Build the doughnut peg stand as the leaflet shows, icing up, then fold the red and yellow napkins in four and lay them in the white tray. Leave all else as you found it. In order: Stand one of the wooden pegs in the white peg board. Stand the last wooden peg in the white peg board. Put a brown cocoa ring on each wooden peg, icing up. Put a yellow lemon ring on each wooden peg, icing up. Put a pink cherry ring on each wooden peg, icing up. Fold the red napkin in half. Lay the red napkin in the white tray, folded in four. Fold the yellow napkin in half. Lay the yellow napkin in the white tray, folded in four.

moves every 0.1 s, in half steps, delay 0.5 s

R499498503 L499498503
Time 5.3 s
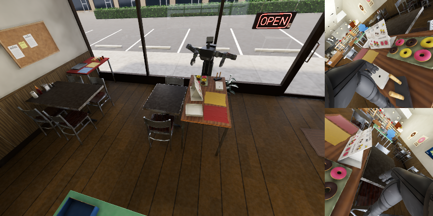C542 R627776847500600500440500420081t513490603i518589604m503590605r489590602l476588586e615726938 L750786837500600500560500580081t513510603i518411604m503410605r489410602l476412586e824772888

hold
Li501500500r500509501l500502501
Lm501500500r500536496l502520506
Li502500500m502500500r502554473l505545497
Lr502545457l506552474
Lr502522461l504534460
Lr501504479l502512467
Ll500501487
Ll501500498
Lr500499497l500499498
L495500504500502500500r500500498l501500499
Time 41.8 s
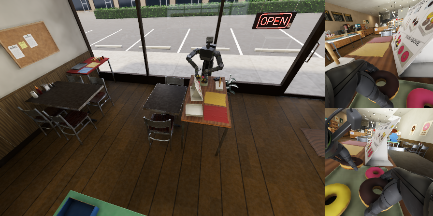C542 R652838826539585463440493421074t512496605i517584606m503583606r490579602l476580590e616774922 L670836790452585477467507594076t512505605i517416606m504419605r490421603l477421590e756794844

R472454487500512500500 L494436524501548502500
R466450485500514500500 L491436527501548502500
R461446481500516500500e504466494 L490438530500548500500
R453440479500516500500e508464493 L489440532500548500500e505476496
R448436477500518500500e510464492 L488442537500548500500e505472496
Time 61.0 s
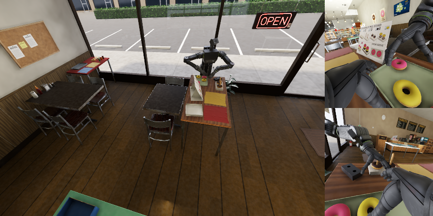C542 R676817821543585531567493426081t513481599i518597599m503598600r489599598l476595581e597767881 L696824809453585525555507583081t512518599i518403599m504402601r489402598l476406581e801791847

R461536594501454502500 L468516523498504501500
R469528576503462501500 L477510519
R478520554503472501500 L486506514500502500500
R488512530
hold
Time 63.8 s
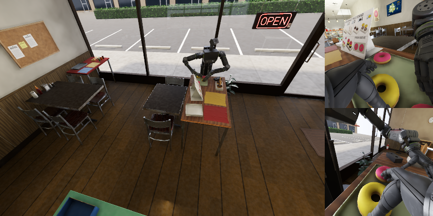C542 R661844854520584550596493474081t513481599i518597599m503598600r489599598l476595581e594772890 L680844820454584529561507579081t512518599i518403599m504402601r489402598l476406581e786803849

Rt500506503i500496503m500496503r500493504l500495504 Lt500495503i500503502m500505503r500506503l500509506
Ri500495503m500496503r500493503l500495504 Li500504503r500506503
Ri500493504m500495503r500494502l500495503 Lt500493503i500504503m500506503r500505503
Rt500504502i500493503m500495502r500494501l500495503 Lt500493503i500505503m500505502r500505502
Rm500494502 Li500507503m500505501r500505501
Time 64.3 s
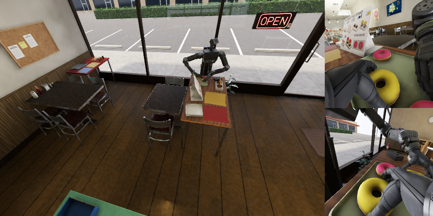C542 R661847854520584550596493474081t513481599i518597599m503598600r489598598l476595581e595774888 L680847820454584528561507579081t512518599i518403599m504402601r489402598l476406581e785805850

Rt500503502i500496502m500495501r500494500l500499501 Lt501500500i500507503m499500500r500505500l500497498
Rt500499500m500496500r500494500 Lt501500500i500501501
Ri500502499m500495500r500494500 Lt500495502i500502501m500501501
Rt500504501i499500500m500499500r500499500l500496502 Lt500488503i500503501m500503501l500497498
Rt500511503i500499500r500501500 Lt500486503i500506502
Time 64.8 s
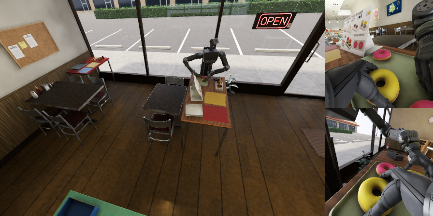C542 R661847854520584550596493474081t513488602i518589604m503591605r489588602l476587586e595774888 L680847820454584528561507579081t512510603i518408603m504409605r490411602l476415587e785805850

Rt500516504i500496501m500499500r500502500 Lt500488503
Rt499515504i500494502m500497501 Lt499488503i499509503m501506501r500502500
Ri500492502m500494501r500499500
Rt498510502i500491503m500493501r500497501 Lt498491502
Rt498508502r500498500 Lt499491502
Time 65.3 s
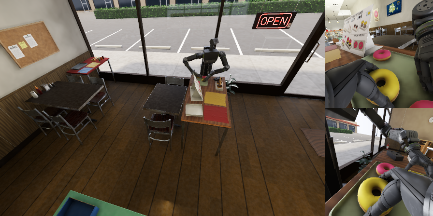C542 R661847854520584550596493474081t513487602i518588605m503587605r490583602l476585588e595774889 L680847820454584528561507579081t513509604i518410604m503409605r490415602l476411585e785805850

Rt499509502
hold
Lt501491502
Lt501489502i499507502m499505500r500501500
hold
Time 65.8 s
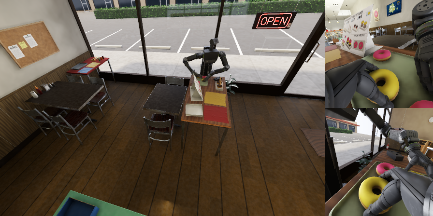C542 R661847854520585550596493474081t513494604i518587605m503587605r490583602l476583588e595774889 L680847820454584528561508579081t512506605i518412605m504411605r490416602l476410584e785805850

Rt501510502i499493502m500495500r500498500l501498501
hold
hold
R501488502 L501488502
R502472499 L503472503i500507502m500505501r500502500
R500446489501504502500i500493501m500495500r500499501l500499500 L511446506e515476488
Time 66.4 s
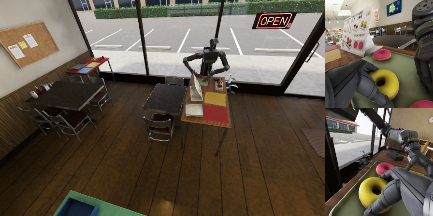C542 R661847854520584550596493474077t513495605i518585606m503584606r490582602l476582589e595774889 L680847820454584528561508579078t513504605i517413605m503413605r490417602l476410584e785805850

R503428473501510502500 L523428510500498500500e529466487
R505420447500520500500 L546420514500496500500
R510424419500528500500 L568422515500494500500
R520430396500536500500t500509501i500494501m500495500r500498500l500499501 L585432510500492500500
R531438385500540500500e516486451 L593438503500492500500
R542444381500544500500 L596444493502492499500
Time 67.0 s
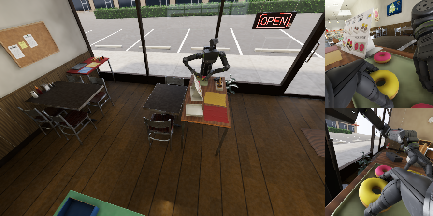C542 R661842853520584549596493472075t513496605i518583606m503583605r490580602l477580590e594773890 L680842820454584528561507579077t513503605i517415606m503414606r490419602l476410584e786804849

R551448382498544501500 L598448486502494499500
R555452382498544501500 L595450481500494500500
R562452384498544501500 L594452477500494500500
R567454384498544501500 L594454470500492500500e566452526
R572456387498546501500 L592456467500492500500e562452528
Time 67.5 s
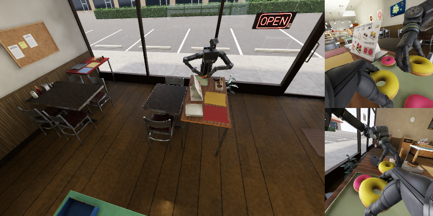C542 R665827834530584544588493452072t513497605i518582606m503582605r490578602l477579590e595770886 L695827821453585525557508582076t513503605i517416606m503415606r490419602l476410584e800797850

R575458388497546499500 L591458465500492500500t499491502i501504501e555462530
R577460389497546499500i500494501m500495501r500499500 L591460463500492500500e548466531
R578460391497544499500e569456422 L589462459500492500500
R581462392498544501500e581448420 L586464456502492499500
R585464392498544501500e594438421 L585466452500492500500
